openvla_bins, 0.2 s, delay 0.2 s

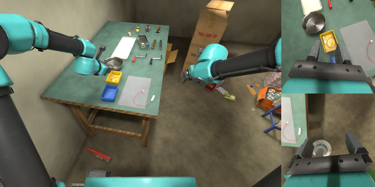R 265 -74 663, 2 28 96, 100 -8 0, 94. L -202 -155 777, 29 -15 95, 79 59 -15, 45. Camera 648, 0 -66 -76

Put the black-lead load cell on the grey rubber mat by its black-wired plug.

128 128 128 128 128 128 255 130 128 137 120 120 114 122
